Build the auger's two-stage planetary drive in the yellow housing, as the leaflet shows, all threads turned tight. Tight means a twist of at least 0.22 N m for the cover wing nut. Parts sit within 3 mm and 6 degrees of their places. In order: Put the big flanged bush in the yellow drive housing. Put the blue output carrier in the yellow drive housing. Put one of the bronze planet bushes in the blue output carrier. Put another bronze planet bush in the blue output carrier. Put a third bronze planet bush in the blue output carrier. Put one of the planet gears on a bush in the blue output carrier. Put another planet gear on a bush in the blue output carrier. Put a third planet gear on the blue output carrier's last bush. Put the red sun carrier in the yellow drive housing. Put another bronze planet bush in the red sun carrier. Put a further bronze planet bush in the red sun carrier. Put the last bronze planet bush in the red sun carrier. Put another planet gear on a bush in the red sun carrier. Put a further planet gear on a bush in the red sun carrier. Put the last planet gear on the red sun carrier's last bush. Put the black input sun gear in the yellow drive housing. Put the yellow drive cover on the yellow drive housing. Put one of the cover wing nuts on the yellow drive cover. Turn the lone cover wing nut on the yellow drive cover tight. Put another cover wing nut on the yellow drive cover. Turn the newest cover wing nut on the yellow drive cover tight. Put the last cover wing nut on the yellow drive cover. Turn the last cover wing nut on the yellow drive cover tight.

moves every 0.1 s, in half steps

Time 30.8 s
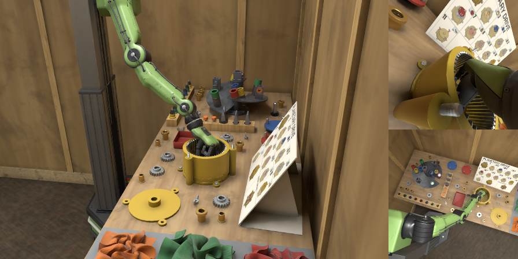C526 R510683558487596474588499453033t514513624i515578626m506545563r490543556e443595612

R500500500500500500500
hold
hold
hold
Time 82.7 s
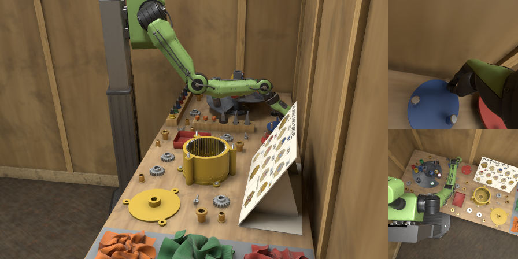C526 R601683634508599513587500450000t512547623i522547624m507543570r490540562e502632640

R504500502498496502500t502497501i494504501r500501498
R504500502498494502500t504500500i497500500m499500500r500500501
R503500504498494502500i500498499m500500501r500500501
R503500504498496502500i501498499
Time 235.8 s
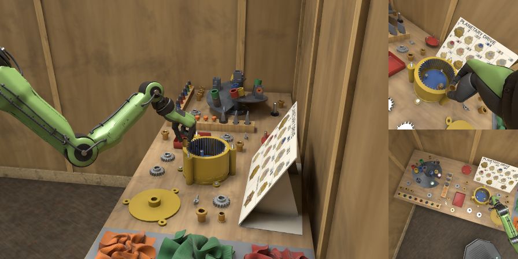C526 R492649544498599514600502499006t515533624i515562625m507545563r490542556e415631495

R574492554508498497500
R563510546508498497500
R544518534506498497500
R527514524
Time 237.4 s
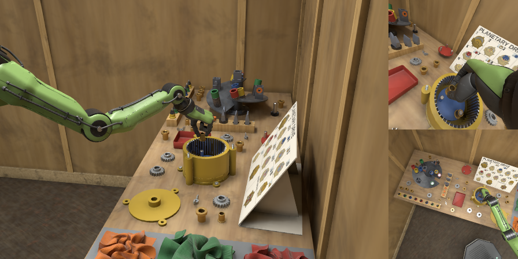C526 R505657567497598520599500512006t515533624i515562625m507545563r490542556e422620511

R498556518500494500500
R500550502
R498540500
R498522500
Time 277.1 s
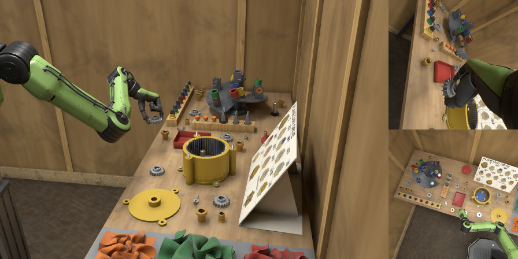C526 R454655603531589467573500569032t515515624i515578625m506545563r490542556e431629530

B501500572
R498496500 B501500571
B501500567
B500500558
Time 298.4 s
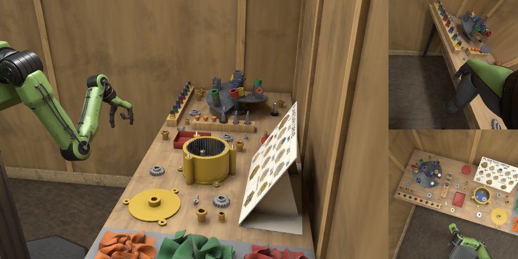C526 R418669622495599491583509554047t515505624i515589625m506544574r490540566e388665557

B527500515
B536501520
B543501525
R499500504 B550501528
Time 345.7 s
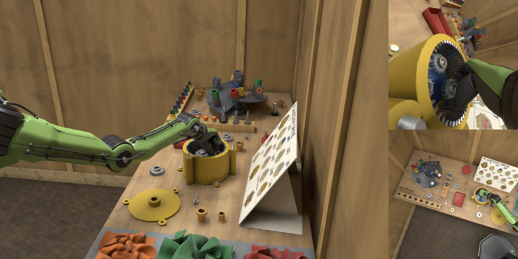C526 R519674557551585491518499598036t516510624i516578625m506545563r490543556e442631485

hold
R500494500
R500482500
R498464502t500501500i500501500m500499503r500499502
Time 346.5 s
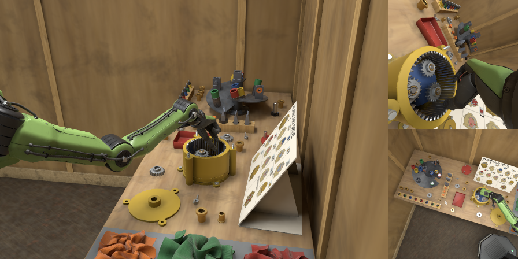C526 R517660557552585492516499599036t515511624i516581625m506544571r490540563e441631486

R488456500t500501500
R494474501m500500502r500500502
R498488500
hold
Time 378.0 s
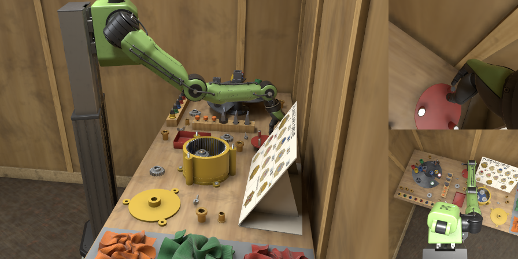C526 R584679599476597506596525488011t515528625i515565626m507543574r490540566e499619591

Ri500494500
Rt500505500i501493500
Rt500505500i501494500
Rt500500499i501493500
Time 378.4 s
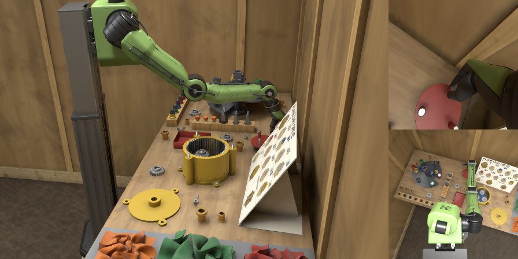C526 R584679599476597506596525488004t515532625i516559626m507543574r490540566e499619591

Rt501507498i501492497
R500500500500500500500t502520493i503480491m500500497r500501498
Rt504532487i506471484r500500497
Rt504534484i507469483m500500497
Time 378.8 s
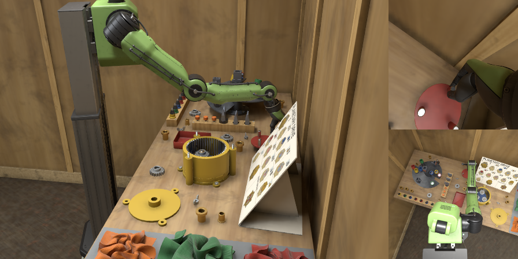C526 R584679599476597506596524488002t515533624i516557625m507544571r490540563e499619591

Rm500500497r500500497
Rm500500497r500500497
Rm500500497
Rm500500497r500501497
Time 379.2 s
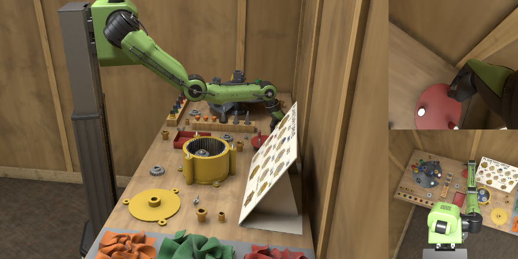C526 R584679599476597506596524488002t515534624i516557625m507544568r490540560e499619591

hold
Rm500500497r500501497
hold
R500498502500498498500m500500497r500501498
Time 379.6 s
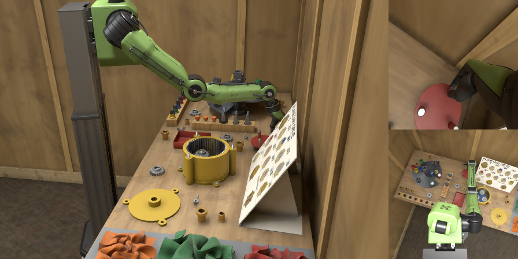C526 R584679599477597506596524488002t515534624i516557625m507544565r490542557e499619591

R498496504499496496500
R495494505499494492500
R493492507499494490500i507469483m500501499r500501499
R491490507499494490500
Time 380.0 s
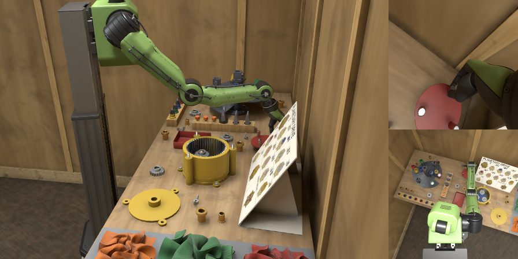C526 R583678600483598504598518492002t515534624i516557625m507545563r490543556e495623591

R489490507499494490500
R489492505498494488500
R489492505498494488500
R487490506498494488500
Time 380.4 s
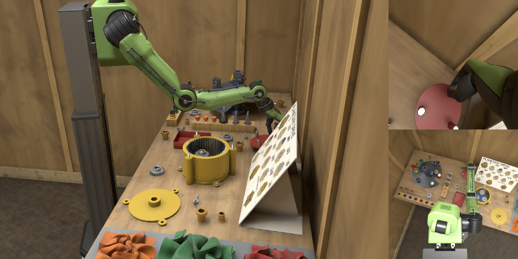C526 R581677601492600503600508496002t515534624i516557625m507545563r490543555e489629590

R487490506500494486500
R487492506500496486500
R487492504500496486500
R487492504500496486500
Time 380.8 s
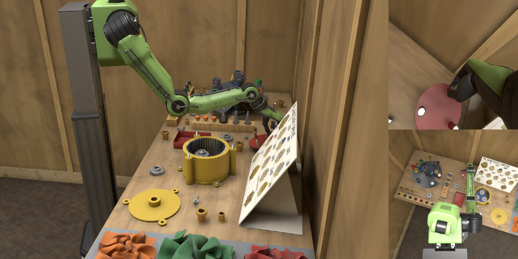C526 R579675601503600502600497499002t515534624i516557625m507545563r490543555e482634589

R487492504500496486500
R487492504500496486500
R486492502498496486500
R486492502500496486500
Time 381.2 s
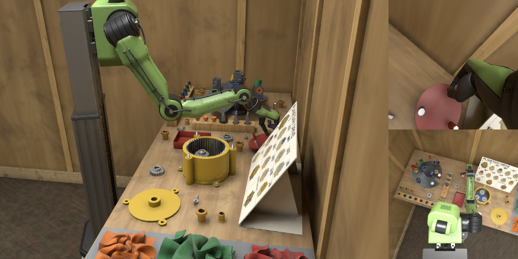C526 R577674602514599502599486502002t515534624i516557625m507545563r490543555e475638589

R486492502500496486500
R485492504500496486500
R486492502500498486500
R486494502500498486500
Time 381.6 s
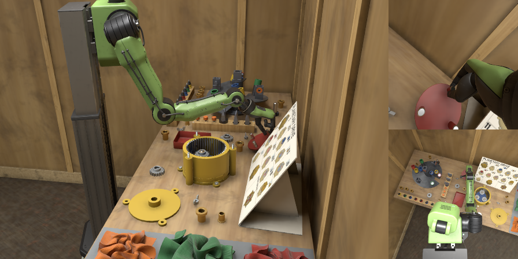C526 R575673602525597502597475504002t515534624i516557625m507545563r490543555e468642588

R486494502500498486500
R484494502500498486500
R484494502500498486500
R486494502500498486500
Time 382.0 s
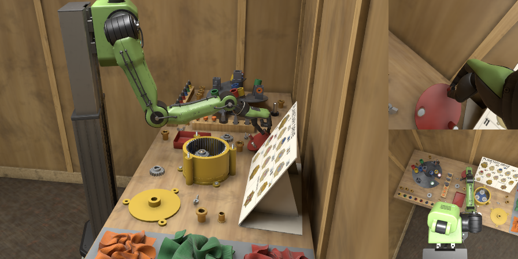C526 R572672602535594503593465506002t515534624i516557625m507545563r490543555e461644587

R486494502500498486500
R486492502500498484500
R484490502500498484500
R484484502502498486500
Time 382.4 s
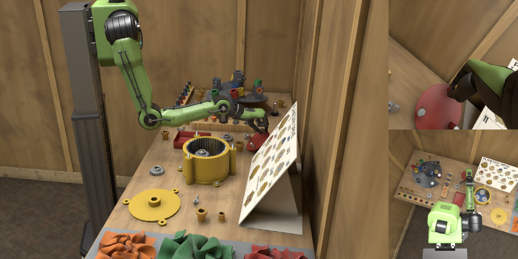C526 R570671602545589504589454508002t515534624i516557625m507545563r490543555e455646586

R486474500502498488500
R492464501
R498452502501500496500
R498452502
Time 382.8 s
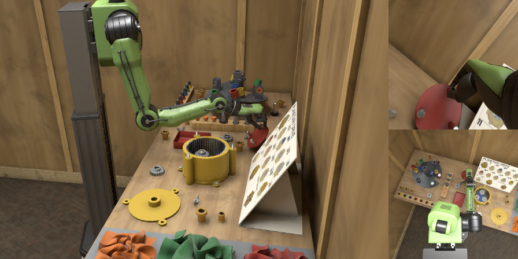C526 R568665602550587505586450507003t515533624i516556625m507545563r490543555e452647585

R498458502i506471484
R496468501
hold
R496490501
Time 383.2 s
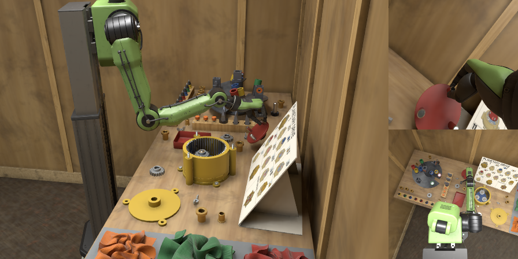C526 R568660602550587504586450507003t515533624i516556625m507545563r490543555e453646585

hold
hold
hold
hold
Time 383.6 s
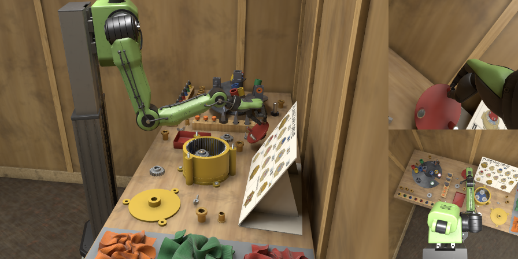C526 R568660602550587505586450507003t515533624i516556625m507545563r490543555e453647585

hold
R498492502
hold
hold
R505484505
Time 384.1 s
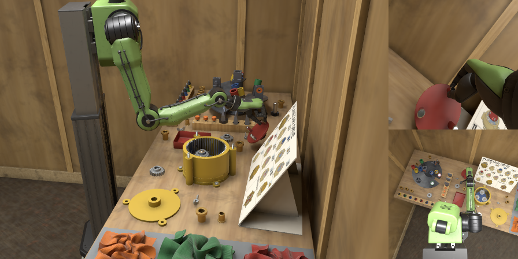C526 R568660602550587505586450507003t515533624i516556625m507545563r490543555e453646585

R515472508
R527458513
R530450518500498502500
R536440521
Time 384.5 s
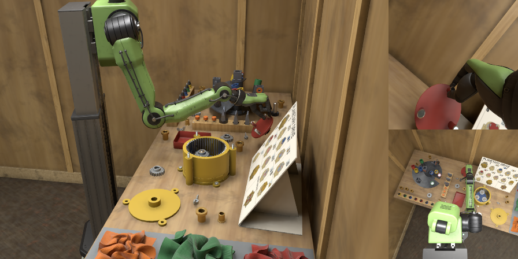C526 R574654605550587505586450508003t515532624i516556625m507545563r490543555e459645587

R535436523500498500500
R535434525500498500500
R533436524500496500500
R529440522
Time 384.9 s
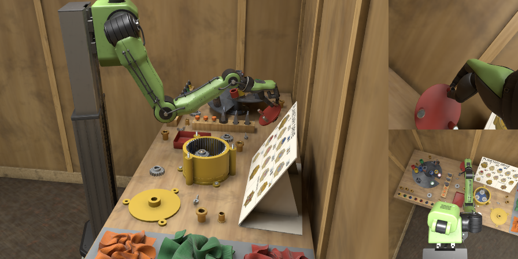C526 R582642609550587506586450509003t515532624i516556625m507545563r490543555e470641592

R524446519500498500500
R516456514500498502500
R511466511
R503480506500498500500
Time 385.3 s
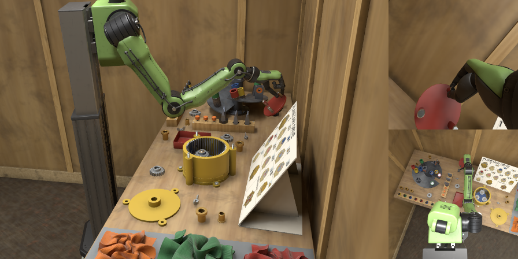C526 R586634613549587506586451511003t515533624i516556625m507545563r490543555e477637595

hold
hold
hold
Rt505535484i506472485
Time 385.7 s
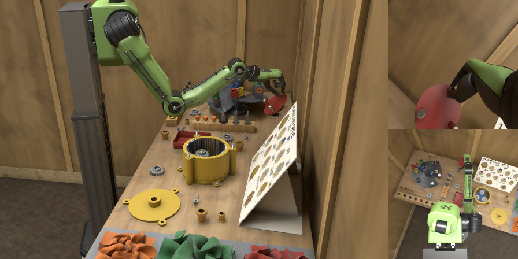C526 R587633613549587507586450511003t515532624i516556625m507545563r490543555e477637595

hold
hold
B499500500
B497500500
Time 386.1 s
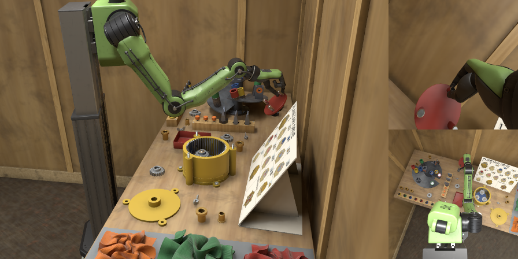C526 R587633613549587507586450511003t515532624i516556625m507545563r490543555e477637595

B496500500
B494500500
B493500500
B492500500
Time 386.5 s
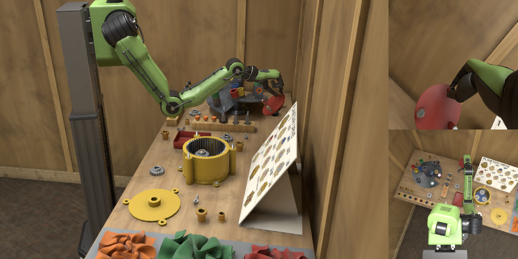C526 R584633613549587507586450511003t515532624i516556625m507545563r490543555e475637595

B491500500
B489500500
B488500500
B488500500
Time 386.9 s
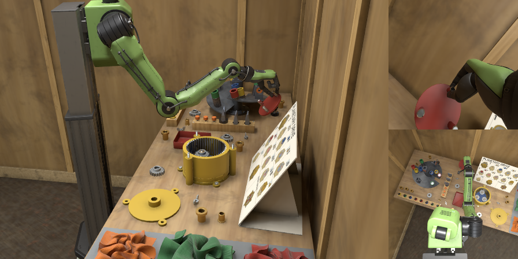C526 R580633612549587507586450511003t515532624i516556625m507545563r490543555e471637594

B487500500
B485500500
B484500500
B484500500
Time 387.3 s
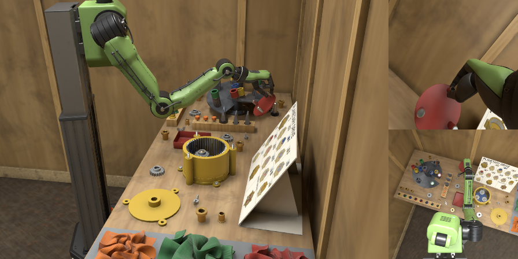C526 R574633611549587507586450511003t515532624i516556625m507545563r490543555e465637593

B484500500
B484500500
B483500500
B483500500
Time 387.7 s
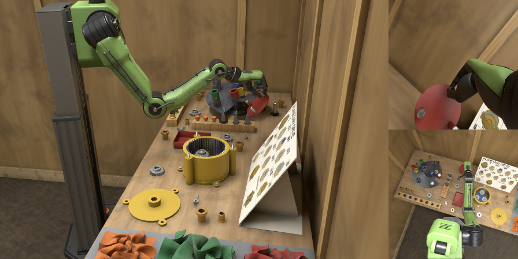C526 R567633610549587507586450511003t515532624i516556625m507545563r490543555e458637592

B482500500
B483500500
B483500500
B483500500
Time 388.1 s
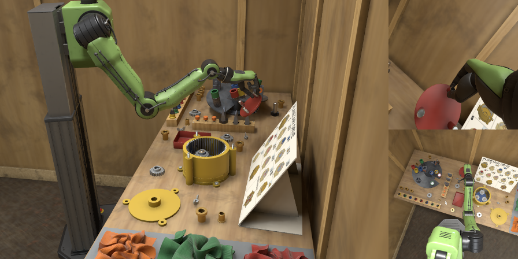C526 R560633609550587507586450511003t515532624i516556625m507545563r490543555e451637591

B483500500
B484500500
B485500500
B486500500
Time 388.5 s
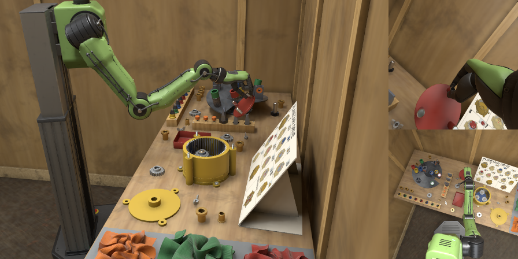C526 R553633608550587507586450511003t515532624i516556625m507545563r490543555e444637590

B486500500
B487500500
B488500500
B490500500
